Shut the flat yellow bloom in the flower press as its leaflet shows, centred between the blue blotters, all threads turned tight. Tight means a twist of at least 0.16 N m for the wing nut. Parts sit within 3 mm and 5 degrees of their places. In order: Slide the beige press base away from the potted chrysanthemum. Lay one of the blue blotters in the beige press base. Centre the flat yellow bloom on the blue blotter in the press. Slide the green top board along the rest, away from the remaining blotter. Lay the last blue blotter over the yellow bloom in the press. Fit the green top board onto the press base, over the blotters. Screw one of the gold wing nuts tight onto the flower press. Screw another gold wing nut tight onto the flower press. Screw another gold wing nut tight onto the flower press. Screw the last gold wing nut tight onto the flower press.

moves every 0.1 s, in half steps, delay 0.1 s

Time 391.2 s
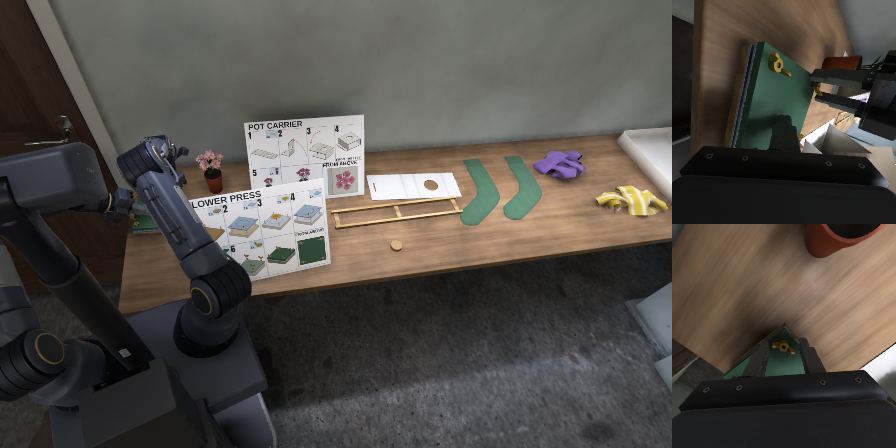C552 R381779488500600500593500464043e400678424 L366779470570565530560424526000e314695389

R501498498500390500500
R501498498500390500500
R501500498500388500500
R501500498500390500500
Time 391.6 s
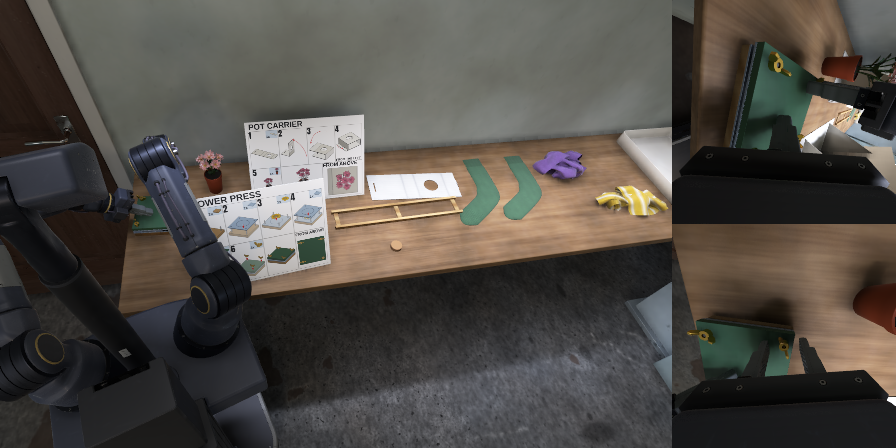C552 R381779488500600500589499545043e405676428 L366779470570565530560424526000e314695389

R501498498500390500500e521502516
R501498498500392500500
R501500498498390499500
R501498498498388499500
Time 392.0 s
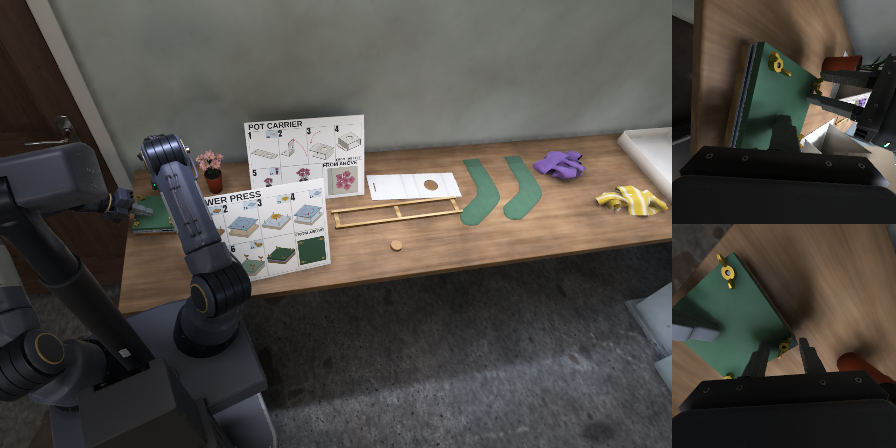C552 R381780488500600500526500597043e411675431 L366779470570565530560424526000e314695389

R501498498500392500500
R501498498500390500500
R501498498500390500500
R501498498500388500500
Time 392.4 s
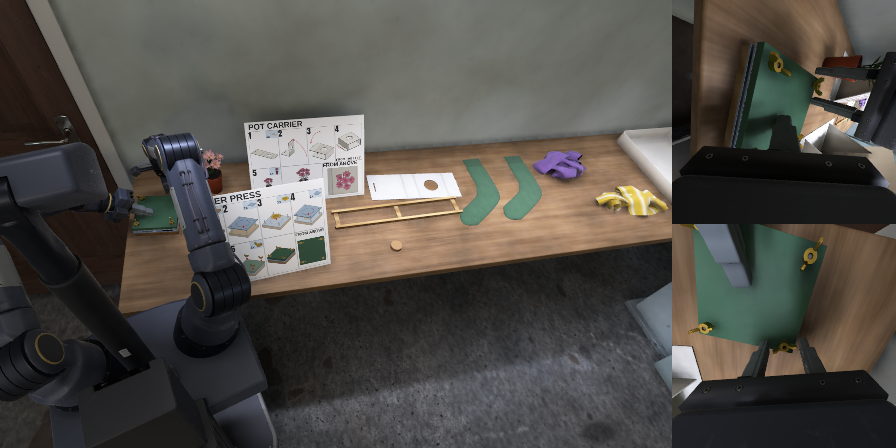C552 R381780488501600500446500584043e418676435 L366779470570565530560424526000e314695389

R501500498500388500500e521508512
R501500498500392500500
R501498498499392502500
R501498498499398502500
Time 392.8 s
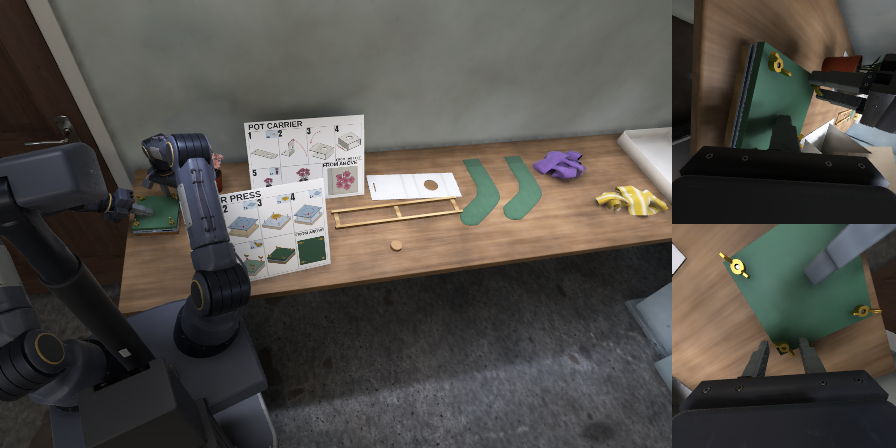C552 R381780488500600500401500516043e423677438 L366779470570565530560424526000e314695389

R501498498500436500500
R501498498500476500500
R501498498
R501498498500502500460
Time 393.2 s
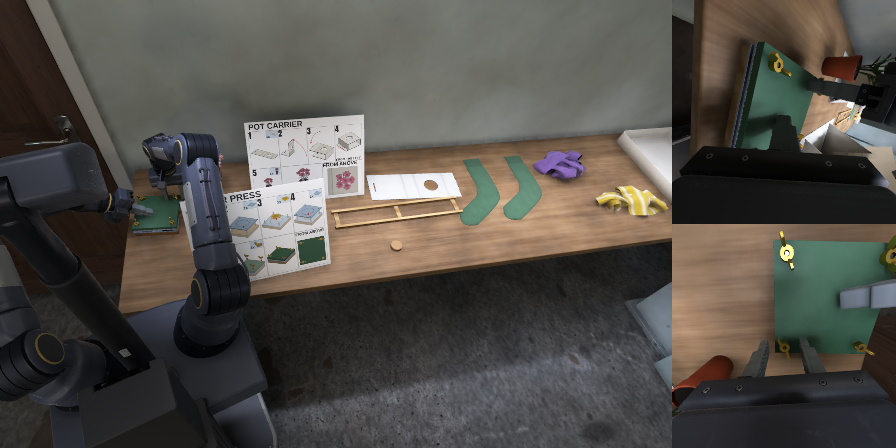C552 R381780488500600500403500476043e427679440 L366779470570565530560424526000e314695389

R499498497500502500460
R499500497500500500460
hold
R501498498500500500461
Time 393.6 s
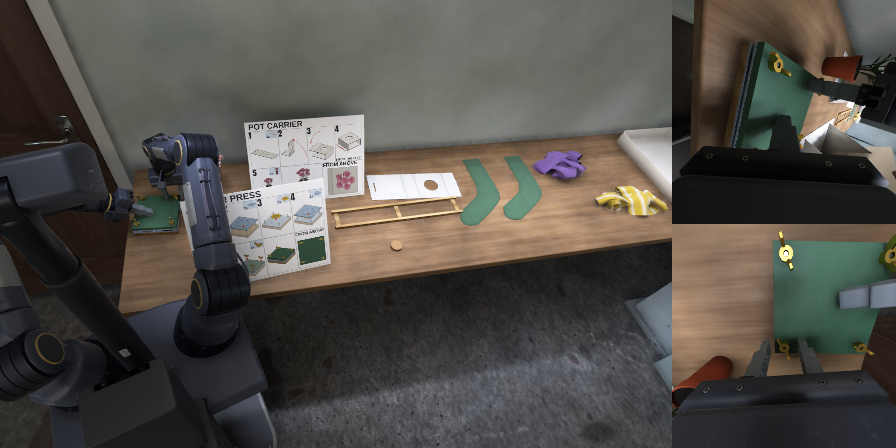C552 R381780488500600500403500477032e427679440 L366779470570565530560424526000e314695389

hold
hold
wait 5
R501498498500548500500 L501504498
R501498498502594501500
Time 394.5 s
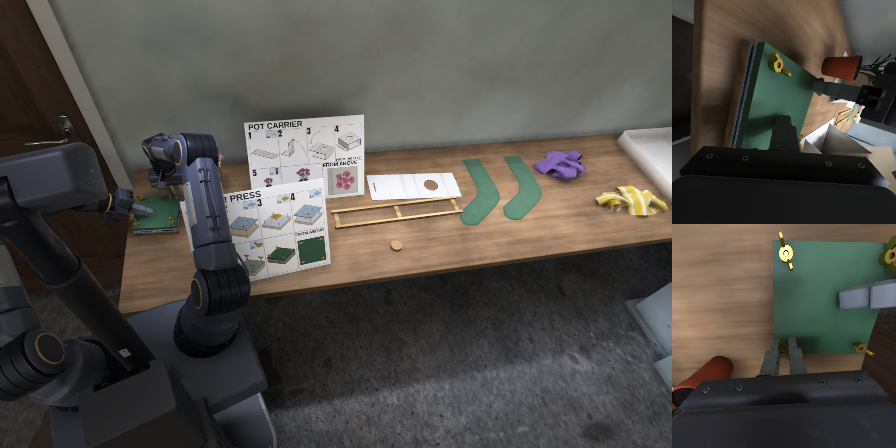C552 R381780488500600500403500477012e427679440 L366779470570565530560424526000e314695389

R501498498500608500500 L501506498
R501498498500612500500
R501498498501612498500e466494482
R503498499501612498500
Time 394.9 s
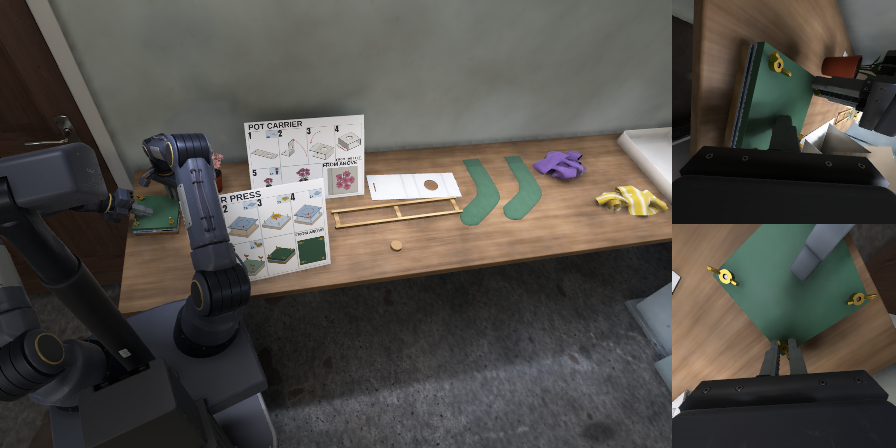C552 R381780488500600500413500550012e422677437 L366779470570565530560424526000e314695389

R503498499500608500500
R503498499500610500500
R503498499501612498500
R503498497501612498500
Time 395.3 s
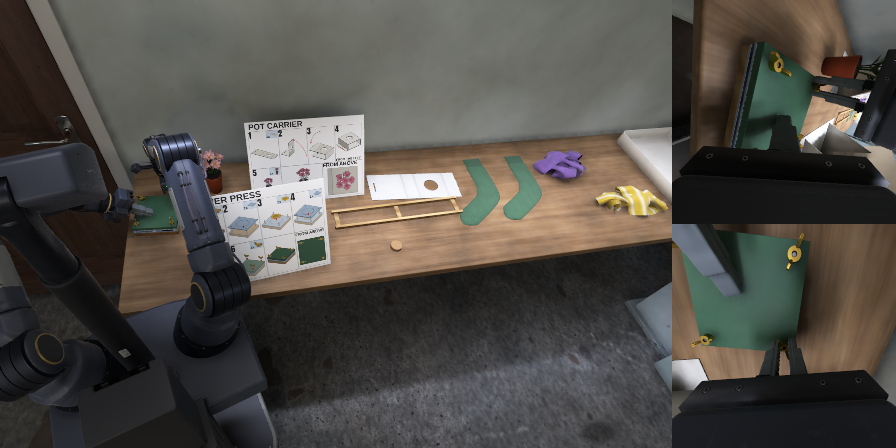C552 R381780488500600500479500598012e416676434 L366779470570565530560424526000e314695389

R503498497500608500500
R503498497500608500500e466504482
R502498496501612498500
R502498496500612500500
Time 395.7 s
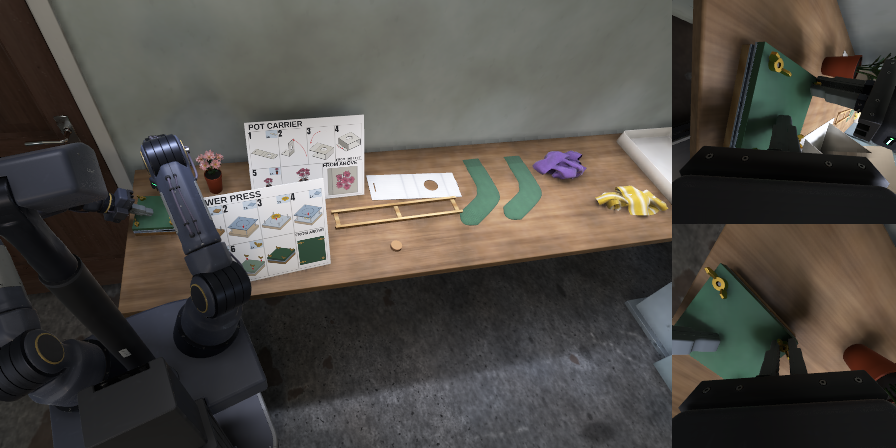C552 R381780488499600500559500581012e410676430 L366779470570565530560424526000e314695389

R502498496500610500500
R502498496498610499500
R502498496500608500500
R502498496500610500500
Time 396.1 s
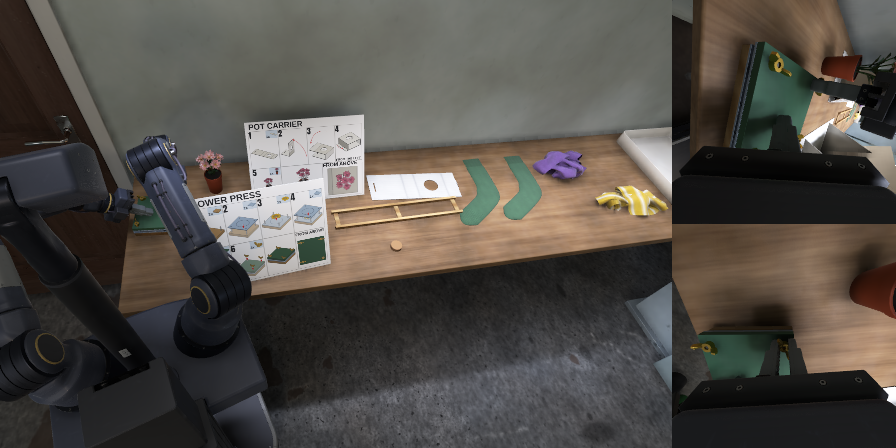C552 R381780488500600500600500510012e404677427 L366779470570565530560424526000e314695389

R499498497500612500500
R499498497500610500500e468518483
R499498497500612500500
R499498497500612500500
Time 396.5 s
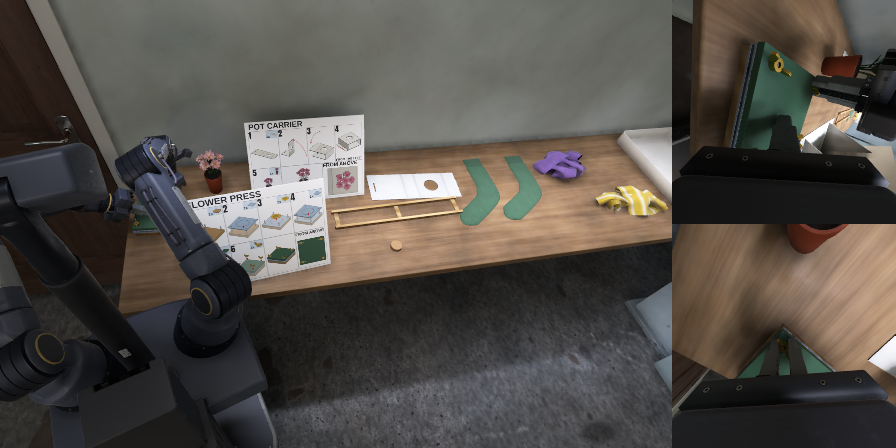C552 R381780488500600500574500433012e398679423 L366779470570565530560424526000e314695389

R499498497502610501500
R499498497502610501500
R499498497500610500500
R499498497500610500500e475524488
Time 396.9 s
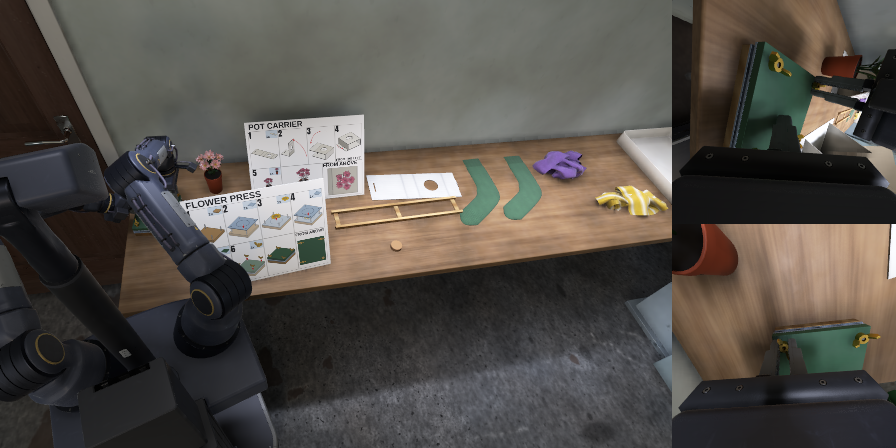C552 R381780488500600500499500400012e392682420 L366779470570565530560424526000e314695389

R499498497502610501500
R498498499502612501500
R501498498500610500500
R500498500500602500531
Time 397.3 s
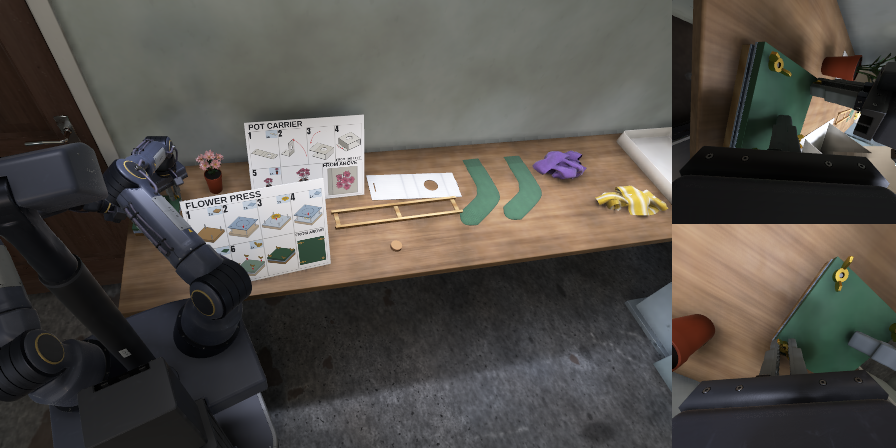C552 R381780488500600500425500434012e388686418 L366779470570565530560424526000e314695389

R500498500500562500500
R500498500503520499500
hold
R501498498500500500500
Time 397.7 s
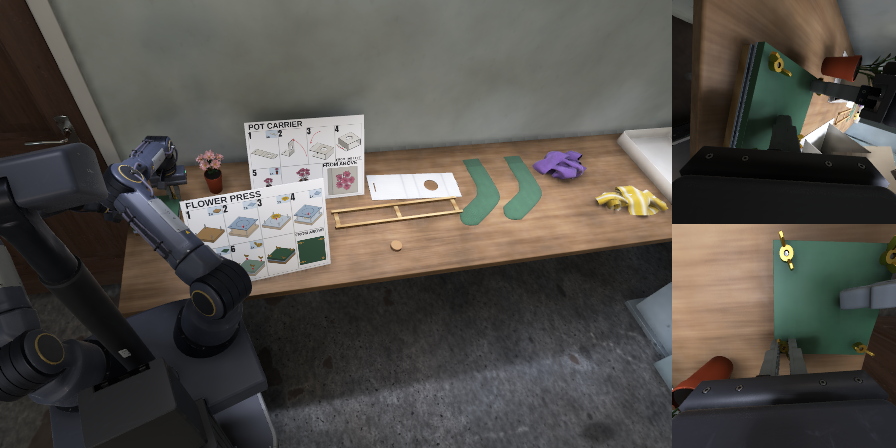C552 R381780488500600500403500477012e386689417 L366779470570565530560424526000e314695389

hold
hold
hold
R503498499500492500500
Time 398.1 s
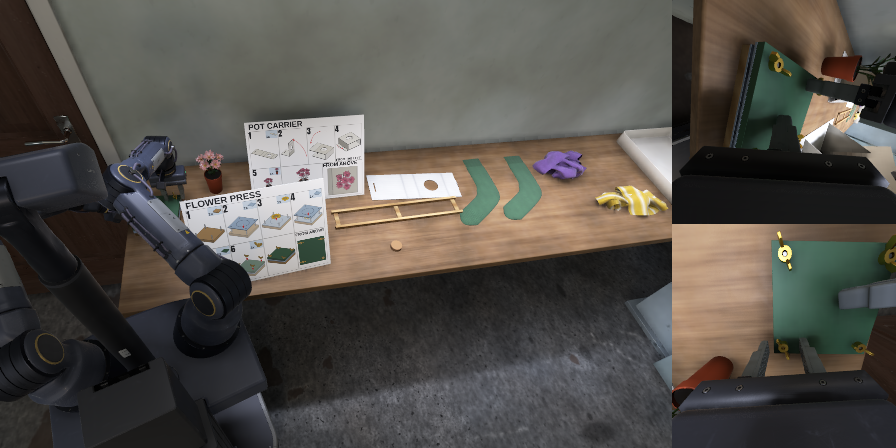C552 R381780488500600500403500477043e386688417 L366779470570565530560424526000e314695389

R503498499500454500500e503500503
R501498498500412500500
R501500498500394500500
R503500499500390500500
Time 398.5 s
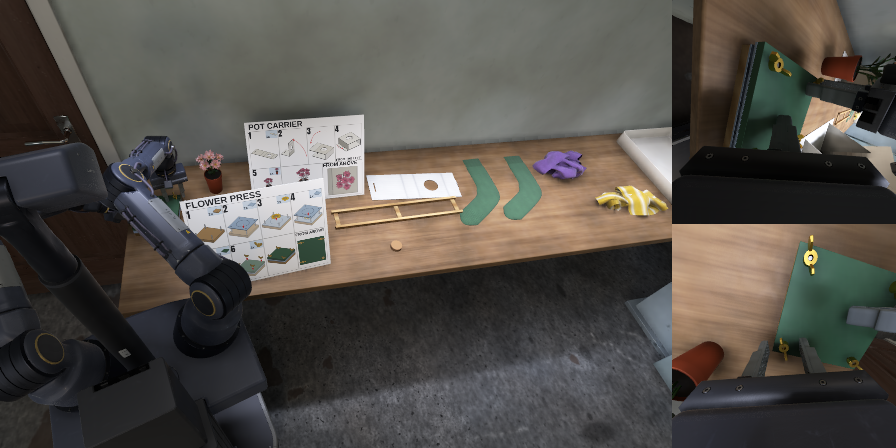C552 R381780488500600500416500446043e387687417 L366779470570565530560424526000e314695390

R500498500500392500500
R501498498500388500500
R501498498500390500500e517490512
R501498498500390500500
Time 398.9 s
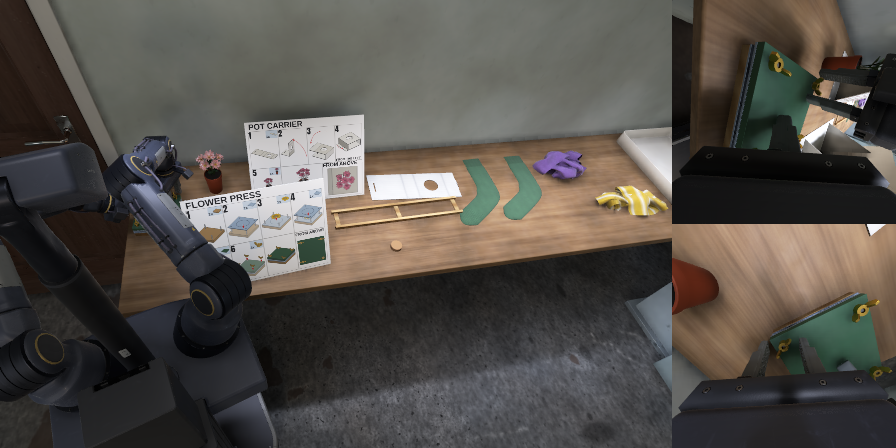C552 R381780488500600500484501401043e392683420 L366779470570565530560424526000e314695390

R500498500500388500500
R503500499498390499500
R501498498498392499500
R501498498500390500500
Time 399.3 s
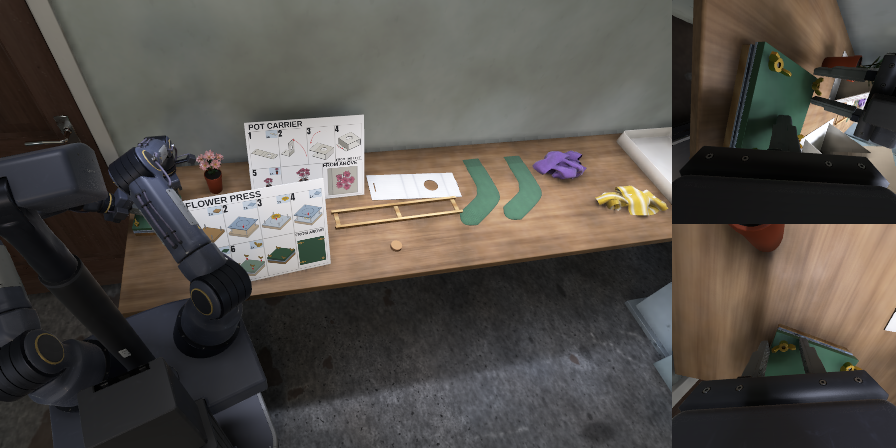C552 R381780488500600500563500422043e396680423 L366779470570565530560424526000e314695389

R501498498500388500500
R503500499500392500500e521496516
R501498498500390500500
R501498498498390499500
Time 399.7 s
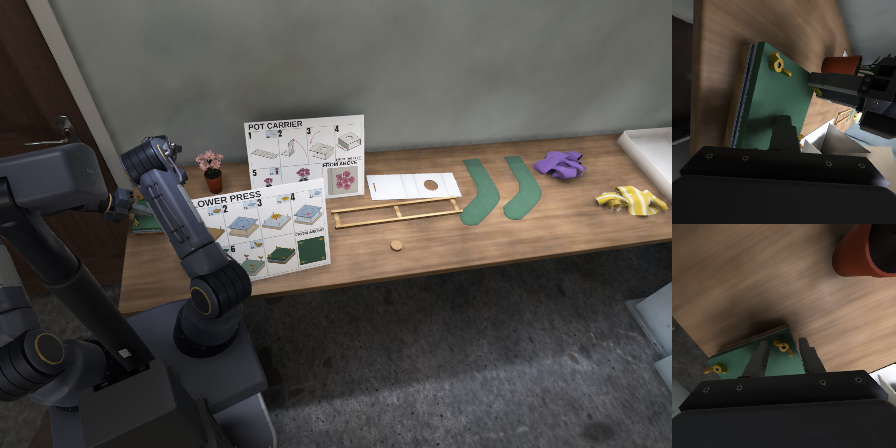C552 R381780488500600501600500495043e402677426 L366779470570565530560424526000e314695389

R501498498498390499500
R503498499500392500500
R501500498500392500500
R501500498500390500500
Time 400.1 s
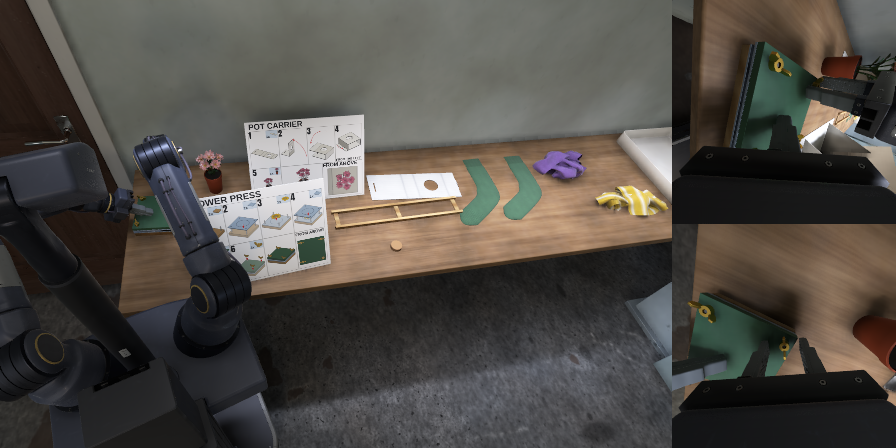C552 R381780488500600500571500570043e408676430 L366779470570565530560424526000e314695390

R501498498500390500500e522504514
R501498498500390500500
R501498498500392500500
R501498498500388500500
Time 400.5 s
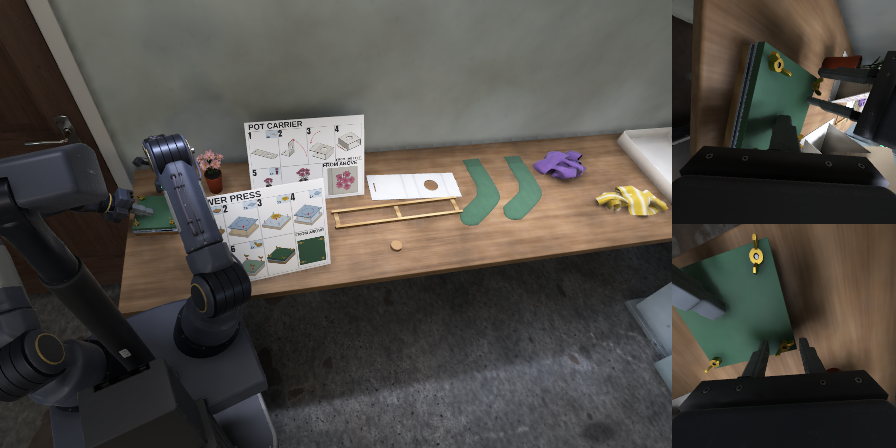C552 R381780488500600500495500600043e414676433 L366779470570565530560424526000e314695389

R501500498500388500500
R501500498500390500500
R501498498500390500500
R501498498500392500500e518510515
